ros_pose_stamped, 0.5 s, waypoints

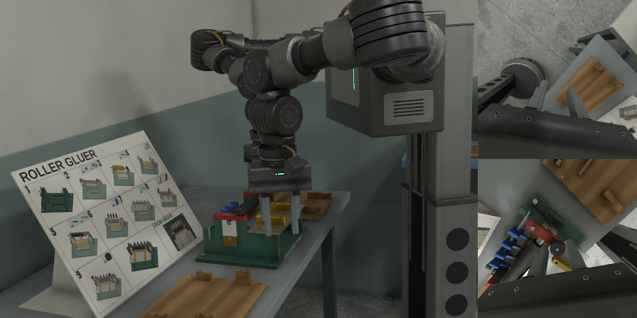R 328 -89 132, 0 0 -100, -92 -39 0, 35. L 390 401 187, 0 0 -100, 100 -9 0, 38. Base. Camera 570 1337 527, -12 -97 -21, -99 13 -7
right_pose: {position: {x: 0.3283, y: -0.0886, z: 0.1322}, orientation: {x: 0.834, y: -0.551, z: 0.000, w: 0.002}}
right_gripper: {position: 0.0352}
left_pose: {position: {x: 0.3897, y: 0.4008, z: 0.1871}, orientation: {x: -0.737, y: -0.676, z: -0.002, w: 0.002}}
left_gripper: {position: 0.0381}
base: {forward: 0.0000, left: 0.0000, turn_left: 0.000}

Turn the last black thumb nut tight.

right_pose: {position: {x: 0.3309, y: -0.0977, z: 0.1628}, orientation: {x: 0.834, y: -0.552, z: 0.002, w: 0.004}}
left_pose: {position: {x: 0.3898, y: 0.4009, z: 0.1875}, orientation: {x: -0.738, y: -0.674, z: -0.003, w: 0.004}}
base: {forward: 0.0000, left: 0.0000, turn_left: 0.001}
